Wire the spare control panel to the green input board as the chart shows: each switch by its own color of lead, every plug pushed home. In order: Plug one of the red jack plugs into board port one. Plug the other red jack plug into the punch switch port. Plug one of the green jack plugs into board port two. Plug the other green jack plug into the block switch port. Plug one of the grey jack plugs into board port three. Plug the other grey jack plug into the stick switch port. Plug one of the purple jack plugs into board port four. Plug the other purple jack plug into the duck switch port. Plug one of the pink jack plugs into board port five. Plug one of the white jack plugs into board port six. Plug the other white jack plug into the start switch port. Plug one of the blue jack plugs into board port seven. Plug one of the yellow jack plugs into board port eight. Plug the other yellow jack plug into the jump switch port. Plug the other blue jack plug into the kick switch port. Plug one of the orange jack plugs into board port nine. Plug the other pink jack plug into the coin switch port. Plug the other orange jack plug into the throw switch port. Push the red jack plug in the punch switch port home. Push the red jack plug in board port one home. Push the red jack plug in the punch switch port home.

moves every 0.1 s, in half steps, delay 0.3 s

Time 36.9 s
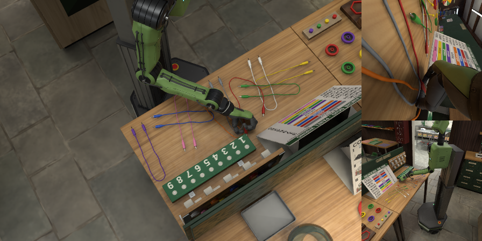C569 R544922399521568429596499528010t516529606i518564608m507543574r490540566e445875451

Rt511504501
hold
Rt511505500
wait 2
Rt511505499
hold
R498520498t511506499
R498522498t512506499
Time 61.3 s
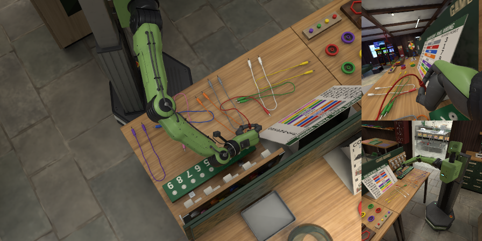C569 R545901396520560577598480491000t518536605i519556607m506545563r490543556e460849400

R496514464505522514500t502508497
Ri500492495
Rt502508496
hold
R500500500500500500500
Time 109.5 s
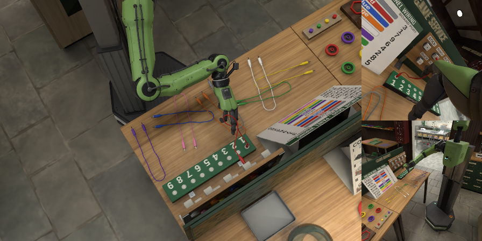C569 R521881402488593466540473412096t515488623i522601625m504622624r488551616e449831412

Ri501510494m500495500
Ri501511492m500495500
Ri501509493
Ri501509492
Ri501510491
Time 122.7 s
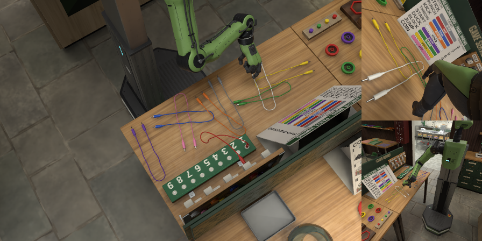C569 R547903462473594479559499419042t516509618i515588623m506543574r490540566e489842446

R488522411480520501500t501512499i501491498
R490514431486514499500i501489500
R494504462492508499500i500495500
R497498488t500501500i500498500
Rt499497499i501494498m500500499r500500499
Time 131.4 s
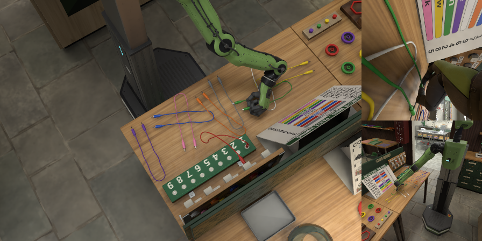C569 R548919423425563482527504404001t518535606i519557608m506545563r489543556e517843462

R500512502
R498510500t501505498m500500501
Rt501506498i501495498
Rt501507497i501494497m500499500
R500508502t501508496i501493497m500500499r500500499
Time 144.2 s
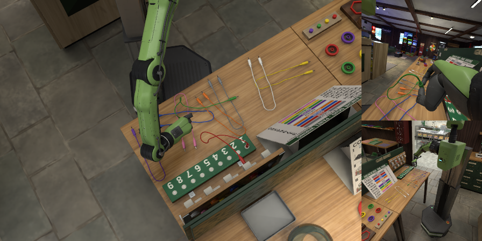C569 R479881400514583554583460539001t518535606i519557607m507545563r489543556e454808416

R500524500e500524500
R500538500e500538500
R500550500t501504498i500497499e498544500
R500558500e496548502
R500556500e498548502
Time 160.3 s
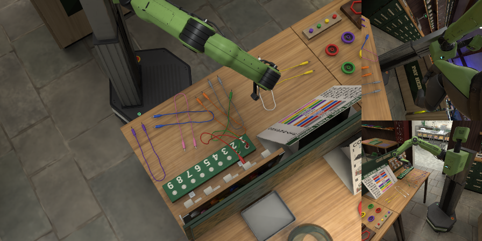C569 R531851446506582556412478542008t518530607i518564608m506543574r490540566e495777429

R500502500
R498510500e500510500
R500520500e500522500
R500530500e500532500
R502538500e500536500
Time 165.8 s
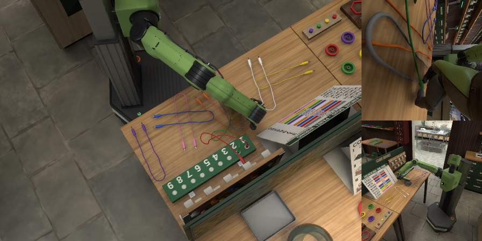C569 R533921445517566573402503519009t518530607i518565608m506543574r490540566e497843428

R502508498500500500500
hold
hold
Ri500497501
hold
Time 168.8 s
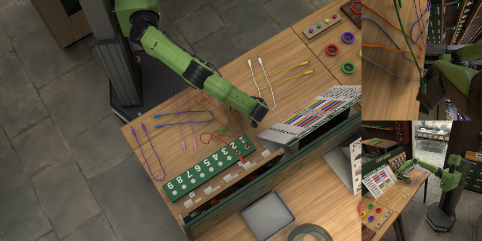C569 R533912445516565575402501520000t519539605i518561608m507543565r490541558e495840428

hold
R498502500
hold
R500500500
hold
hold
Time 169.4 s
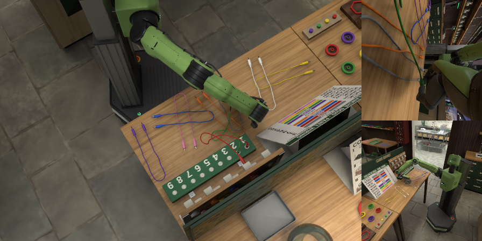C569 R533913445516565575402501520000t519539605i518561608m507544563r490542556e495840428

hold
R505514520494490502500
R510530537490480503500
R511532541490480503500
R508526532492484503500
R503522516
R500522504498498498500
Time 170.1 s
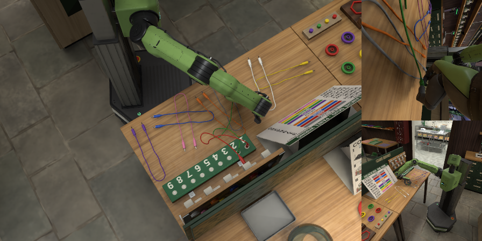C569 R534917450507569573400500509000t519539605i518561608m507544563r490542556e502840434

R500518500498500498500
R500512500
hold
R500508500
hold
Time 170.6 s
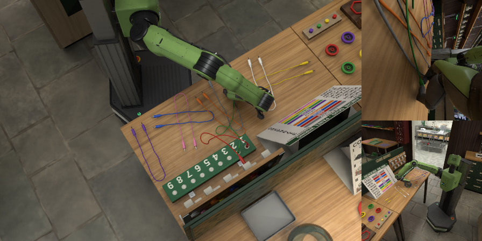C569 R534922452504570571400500505000t519539605i518562607m507544563r490542556e505842437

hold
hold
R502502500
hold
hold
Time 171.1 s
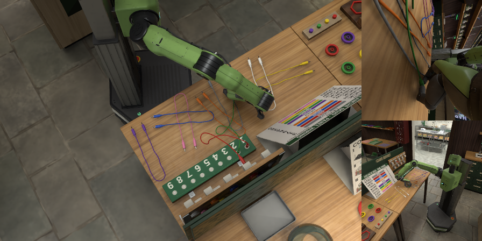C569 R534922452504571571400500505000t518539604i518562607m507544563r490542556e505842438

R500502500
R500500500
hold
hold
hold
hold
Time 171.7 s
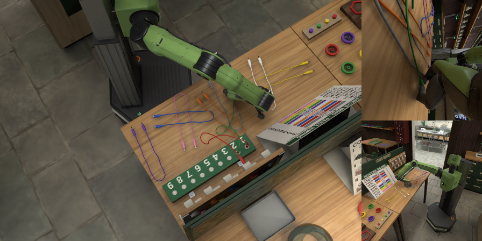C569 R535922452504571571400500505000t519539605i518561608m507544563r490542556e505842438

Rt501515491i503483490
Rt500506497i502490495m500500504r500499504
Rt499495501i499499499m500498508r500498508
Rt499491502i498503500m500499508r500499507
Rt499490502i499504500m500500506r500499506
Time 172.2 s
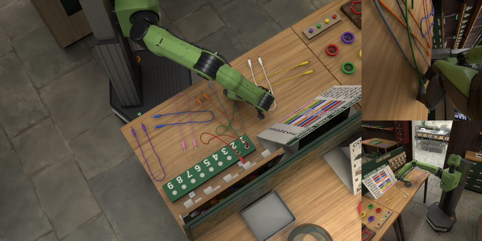C569 R535921452504571571400500505000t518539605i520561608m507544564r490542557e505842437

Rt499494501
R500500500t500499500m500501502
hold
R500502500
R498506500
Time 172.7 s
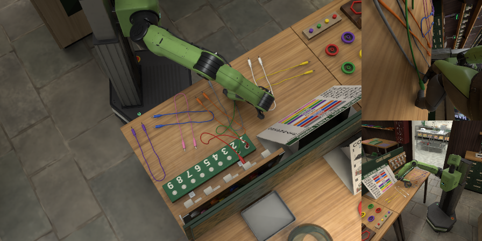C569 R535922452504571571400500505010t517529607i518564607m507543573r490540566e505842437

R498506500i500499500
R498506500
hold
Ri500500501
hold
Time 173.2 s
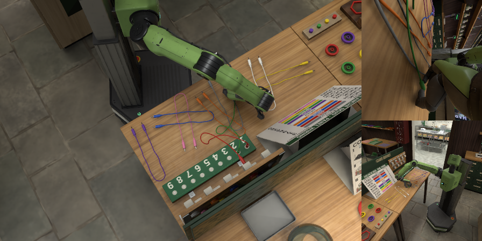C569 R535922452504571571400500505009t517530606i518564607m507544574r490540566e505842437

Rt501505501i500496501
Rt501505500
Ri501495500
Ri501495500
Ri501495500
R502508500t500501500
Rt500502500i500495500
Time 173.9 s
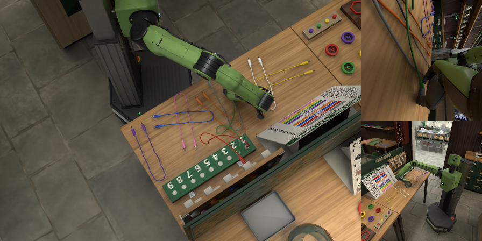C569 R534922452504571571400500505004t517534606i518562608m507544574r490540566e505842437

R502506500t500498500i500499500
Rt501506497i501493497m500500499r500500499
R502504500t502514492i503486492m500500497r500500497
Rt503519489i504481489
Rm500500497r500500497
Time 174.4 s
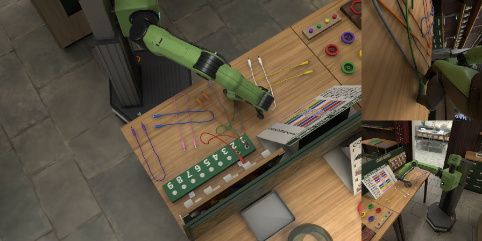C569 R534922452504571571400500505002t517535606i518560608m507544574r490540566e505842438

R500496500i504481488m500500497r500500497
R500486500502500502500t503519488m500500497
R500468500504500502500t502518489i503482489m500500497r500501497
R500448500504502502500t502514492i503486492m500500497
R498450500504502502500t501509495i501490495m500500497r500501497
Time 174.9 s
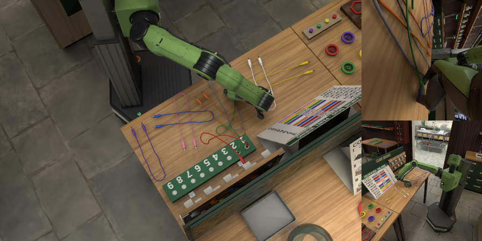C569 R535921452504570571400500505000t518536606i519558608m507544569r490540561e505842437

R498474500i502491495m500500497r500501497
Rm500500497
Rm500501498r500501498
hold
R508496497499508490500t501507496i502492496r500501500
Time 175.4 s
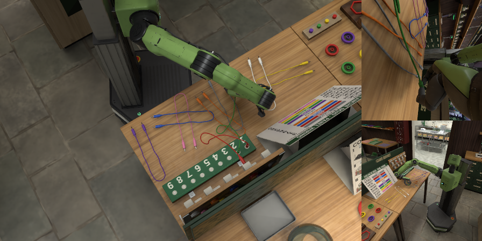C569 R534912452503568573400498506000t518536606i518558608m507544565r490542557e502838436

R526490492498522472500t500506496i501493496r500501500
R540486491492534466500t500505497i501494497
R546490493481542479500
R550496497472544498500i501495497
R552496499468546508500t500504498
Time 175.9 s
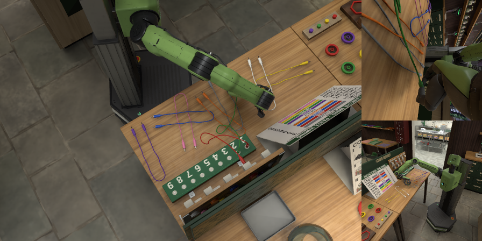C569 R538911451515568572401507513001t518536606i519558608m507545563r490543556e498835433

R546498497474550506500i500496498
R536508496488552495500
R524512494497542490500
R512506497499522492500t501506497i501495497
Rt501504498
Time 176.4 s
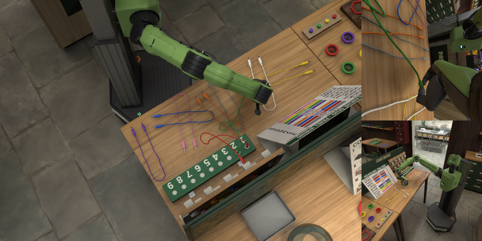C569 R551910449542580542415520548001t517535606i518558608m507545563r490543556e493829432

Ri501496498
R498500500t500504498
Rr500500501
R498498500m500500501
R500490500500500500500
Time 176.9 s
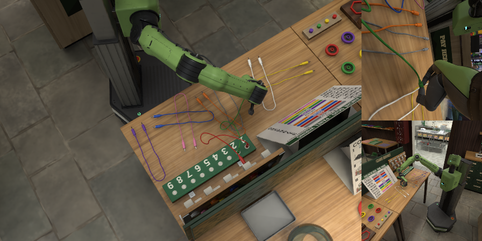C569 R555912448553579531427525563001t518535606i519558608m507545563r490543556e489829429

R500478500e500482500
R500466500e498474500
R500454500e500460502
R498448502e500454500
R498444502e498450502
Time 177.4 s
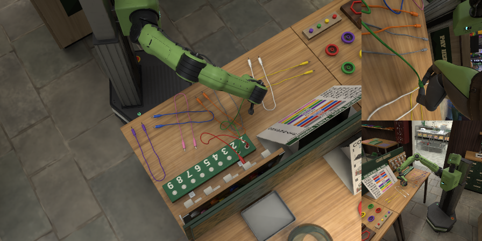C569 R555909448553579531427524563001t517535606i519558608m507545564r490543556e489825428

R498450500e500454500
R500454500e500456500
R498456500e500456500
R498452500e500454500
R498452500e500454500
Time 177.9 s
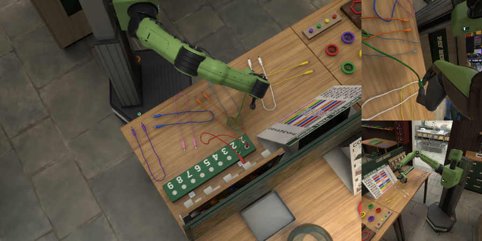C569 R555895448553579532426524563001t517535606i519558608m507545564r490543556e488812429

R498456500e500456500
R498456500e500456500
R500452500e500454500
R500452500e500454502
R498452500e500454502
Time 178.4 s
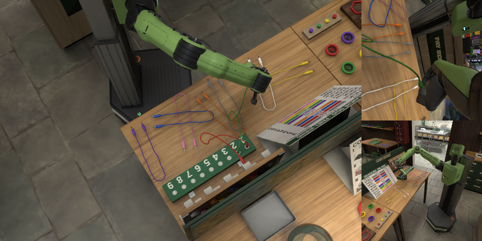C569 R555884448553579532426524563001t517535606i519558608m507545564r490543556e488802428

R498456500e500456500
R498456500e500456500
R498460502e502456500
R500468502e502460500
R500480500e502474500
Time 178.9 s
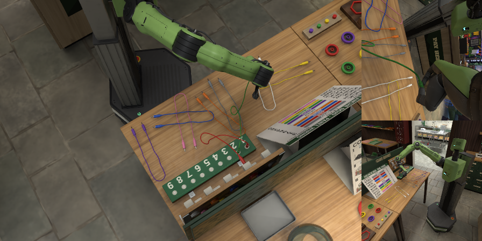C569 R555871448553579532426524563001t517535606i519558608m507545564r490543556e488789428

hold
hold
hold
hold
R500496502
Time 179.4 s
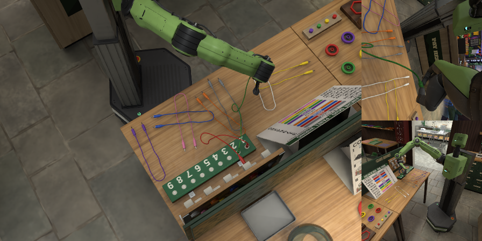C569 R555864448553579531427525563001t517535606i519558608m507545564r490543556e489781428

hold
hold
hold
hold
hold
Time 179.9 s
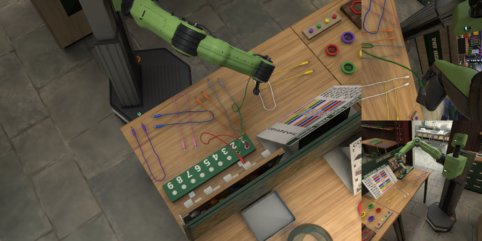C569 R555864448553579531427524563001t517535606i519558608m507545564r490543556e489781428

R494534472510520493500
R490570443519542485500
R485590429523552480500t500505498
R488590433519554479500t501506497i501495497m500500499
R494588440508554475500t501507497i501494496r500500499
R500582444498552474500t501508496i501493496
R504572440488548473500i502492496
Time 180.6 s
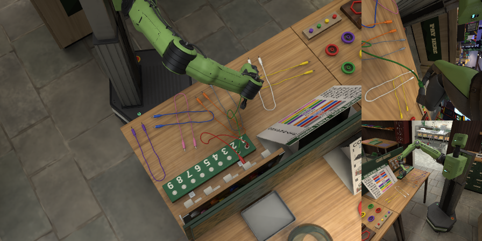C569 R553878436570568522451522585001t517535606i519558608m507545564r490543556e474799412

R508562433478544473500t501509495i502491495
R510546433466538474500
R510528437456532477500t501510495
R508510441449526479500
R505498446445522484500
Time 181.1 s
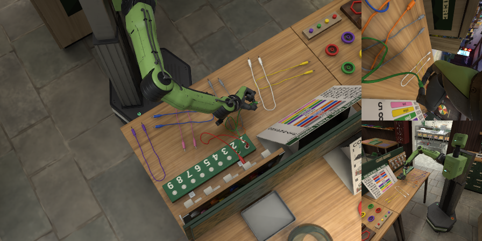C569 R554896420585551487495533594001t518536606i520558608m507545563r490543556e459816405

R501486452443518488500
R499478458441516490500
R496470466441514494500t501508496i501492496
R492462470442514498500t501509495i501491495
R488456473442516502500t501508496i501492496
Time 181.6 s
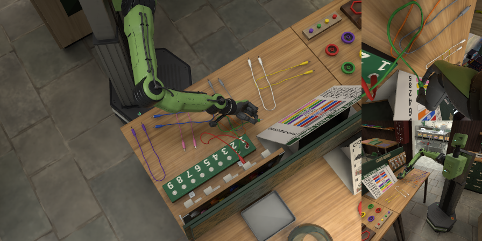C569 R555898403585521451523569568001t518536606i519558608m507545563r490543556e452825404

R486454471444518506500t501509495i501491495
R484452465448526509500
R483454455455534513500
R480464441465542516500
R477474425479550517500
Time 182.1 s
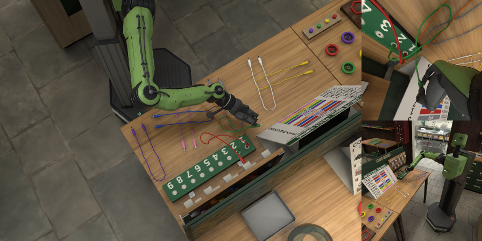C569 R552886394577490437528594520001t518536606i519558608m507545563r490543556e448834405

R471484416491556515500
R460496412501558514500
R450508415507560512500
R445516421511560509500
R439524432515558509500
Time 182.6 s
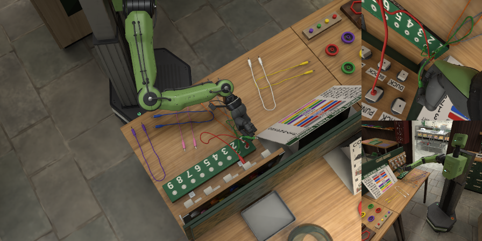C569 R544879374546482413512598485001t518536606i518557608m507545563r490543556e452858414

R436528442517558509500
R437530460516554507500
R446528475516546507500
R465516488510528505500
hold
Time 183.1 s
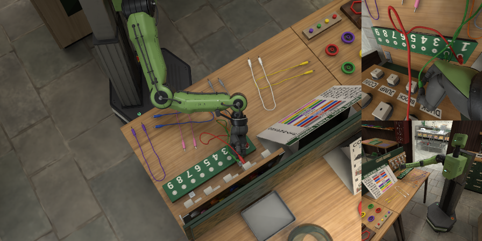C569 R528884357501494400497600494001t518536606i518557608m507545563r490543556e462862419

Rt500507497i501494497
Rt500504498i501496498
hold
Rr500500501
Rt501505498i501495497m500500501
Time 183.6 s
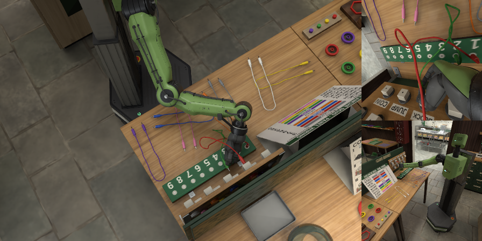C569 R520888354479502402493600503000t517536606i518557608m507545563r490543556e467863420

Rt501508496i501492495r500499501
Rt501509495i502491495
Ri502491495
R500500500t501510495m500500499r500501499
hold
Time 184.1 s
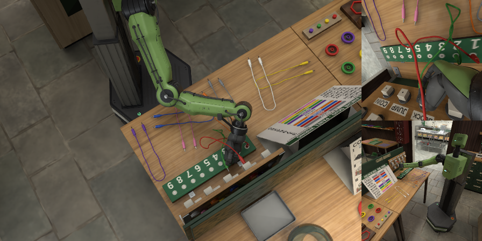C569 R520888354479502402493600503000t517536606i518557608m507545563r490543557e467863420

hold
hold
hold
hold
hold
hold
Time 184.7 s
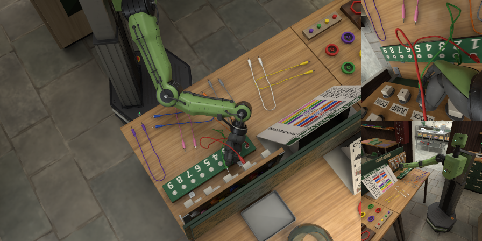C569 R520888354479501402493600503000t517536606i519557608m507545563r490544556e467863420

R506502496494482506500
R511504489489466511500
R511502487493472508500
R509500487498488502500
R511500487502498498500
R509500489
R505500492502500498500
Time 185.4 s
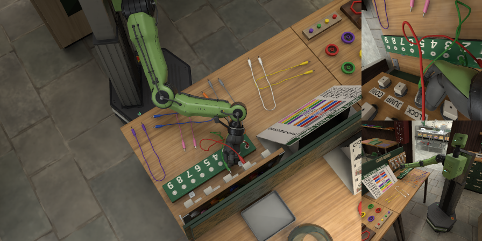C569 R522889351496496400488599496000t517536606i519557608m507545563r490544556e462863419

R505498492
R506498494500500496500
R506500494500500498500
hold
hold
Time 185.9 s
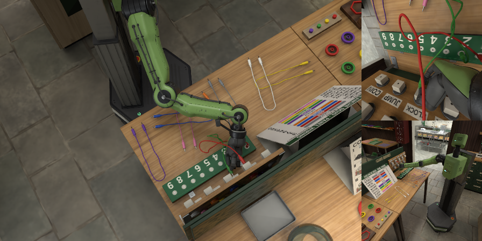C569 R524889348496497400490599498000t517536606i519557608m507545563r490544556e464862419

R502500498500500500500t502511494i502489494
Rt502514492i502487492
Rt502516491i502485491
Rt502517490i502483489
Rt502520487i502481486
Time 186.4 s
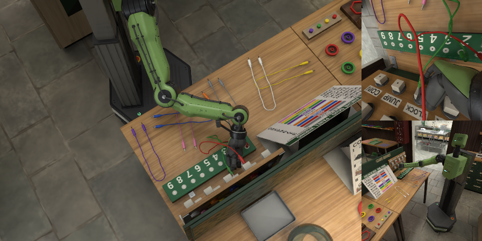C569 R525889348496498400491600498000t518536606i520557608m507545563r490544556e465862419

R502500496t503520487
R503498490500500498500
R505500490
R505500492502500498500
R506500494
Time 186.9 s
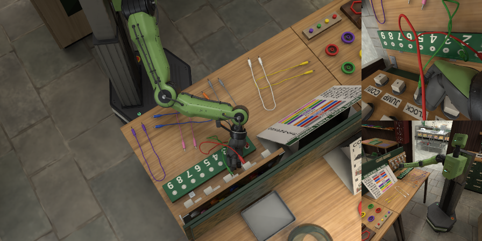C569 R525889347496498400491600498000t518536606i518557608m507545563r490544556e465862419

R505498492
R505498490
R505500488
R505500488500500498500
R505500490
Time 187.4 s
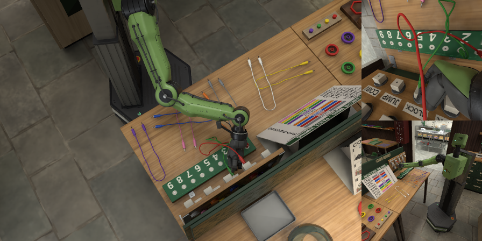C569 R526889347496499400492600499000t518536606i518557608m507545563r490544556e466862420

R503500492500500498500
R503500492
hold
R503500492
hold
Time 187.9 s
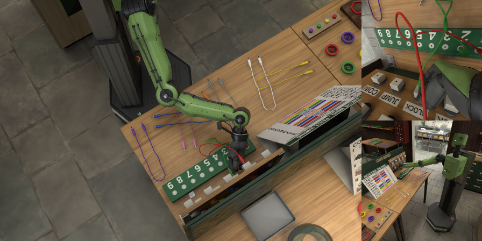C569 R526889346496499400494600499000t518536606i518557608m507545563r490544556e467862420

hold
R502500496500500500500t501514492i503487492
R504502504t500503499i501497499
R513498519502500498500t500499500i500501500
R525492542504498498500t500497500i500503500
R534480568506496498500t500494500i499507500m500499502r500499501
R542470587508494495500i499506500m500499506r500499505
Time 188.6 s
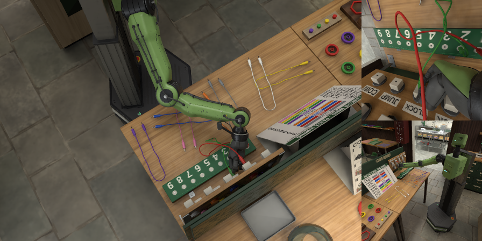C569 R527889346496499400494600500000t518536606i519557608m507545563r490544556e467862420

R549464601512492493500t499497500m500498507r500499505
R553466609516490493500m500499507r500499505
R553470613518488493500m499500505r500499505
R545478605517490491500t500499500m499501504r500499504
R526488566510494493500r500499503
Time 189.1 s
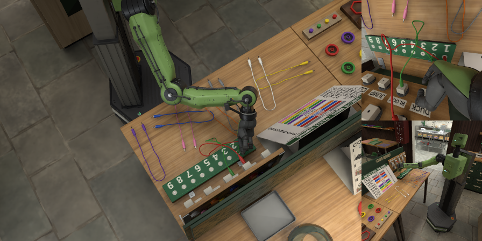C569 R538883367502508400498600508007t518531606i518564608m507543569r490542561e471865424

R508496524504498498500
hold
hold
hold
hold
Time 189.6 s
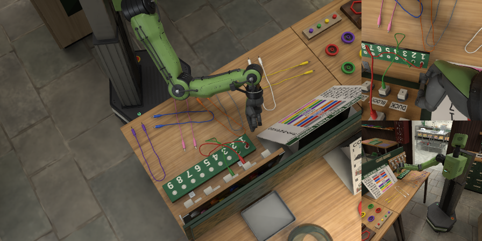C569 R546879385509517402502598517009t518530606i518564608m506544574r490541566e478869431

R500498500
R500492500e500490500
R500480500e500480500
R500470500e500470500
R500462500e500464500
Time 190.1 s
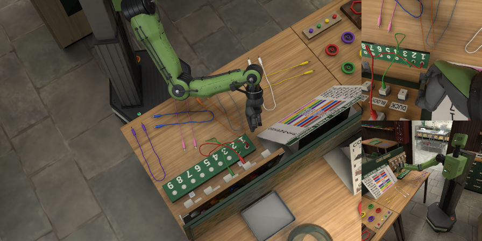C569 R546879385509517402502598517009t518530606i518564608m506544574r490541566e478869431

R500454500e500458500
R500446500e502454498
R500450500e502456500
R500458502e500458500
R500458502e500458500
